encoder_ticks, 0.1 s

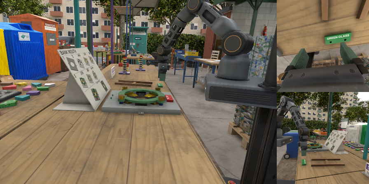R joints 30 43 102 1 35 -48, 461 -233 73, 1 0 -100, 30 -95 0, 94. Torso joints 589. Base. Camera 222 1007 302, 30 -92 -26, -95 -32 3
2393,2541,3206,2056,2442,1498,94,589,0,0,2048

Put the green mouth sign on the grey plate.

2430,2602,3105,2051,2479,1466,94,589,0,0,2048
